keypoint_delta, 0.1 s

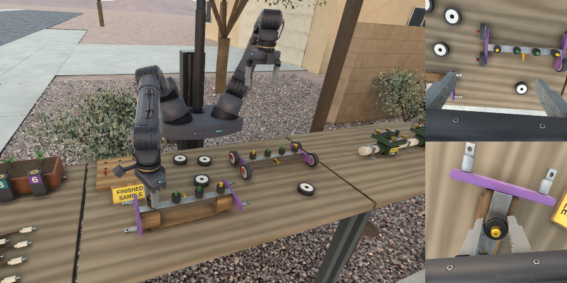R -161 538 588, 0 100 0, -67 0 74, 31. L 207 234 964, 0 100 0, 94 0 35, 110. Base. Camera 641, 3 47 88, 100 -6 0

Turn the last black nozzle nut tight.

R500500500480500523521500478 L500500500500500500500500500 B500500500
